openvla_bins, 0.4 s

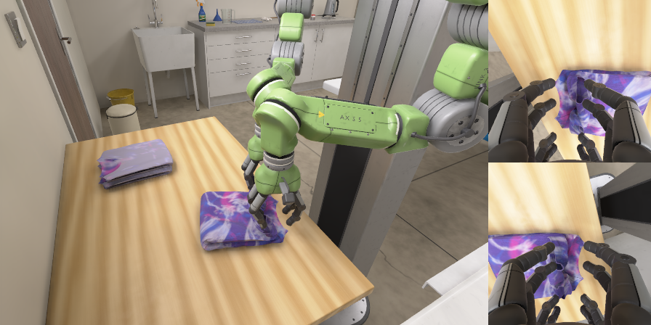R 58 55 713, 2 82 57, 99 -9 9, 44, tips 18 -30 147, 18 30 147, -18 30 147, -18 -30 147. L 71 124 615, 2 82 57, -99 9 -9, 44, tips 19 30 147, 18 -30 147, -18 -30 147, -18 30 147. Base. Camera 518, 1 -82 -57

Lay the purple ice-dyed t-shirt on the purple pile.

89 125 120 129 131 124 84 128 129 128 128 127 128 128 128 128 128 129 128 88 124 119 128 131 123 84 128 128 128 128 129 128 128 129 128 128 128 128 128 128 128
